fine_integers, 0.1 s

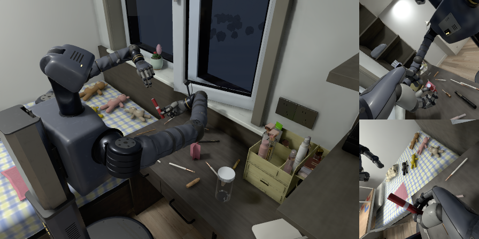R 521 49 174, -92 32 -21, 38 74 -55, 12, tips 14 31 125, 24 57 125, 6 58 125, -10 43 56, -22 42 51. L 536 159 299, -6 -47 -88, 43 78 -45, 35, tips 15 -22 125, 23 -71 125, 6 -71 125, -10 -40 66, -21 -39 60. Base. Camera -239 -703 880, 63 52 -57, 64 -77 0
52109,4920,17441,-8079,-15944,1906,1162,1408,3073,12457,2383,5693,12538,631,5776,12520,-995,4337,5571,-2174,4169,5077,53573,15880,29943,6891,29181,-7602,3474,1492,-2159,12478,2334,-7129,12498,631,-7137,12485,-962,-4003,6609,-2144,-3871,5954,0,0,0

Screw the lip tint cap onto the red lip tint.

54008,2475,14863,-8916,-18903,1883,0,1632,4801,11931,2224,4886,12247,584,5109,12232,-1007,4363,5550,-2105,4087,5138,54160,17019,29271,2933,29844,-6441,3472,1478,-2172,12478,2332,-7135,12495,638,-7203,12489,-967,-4003,6623,-2124,-3873,5959,5,0,4
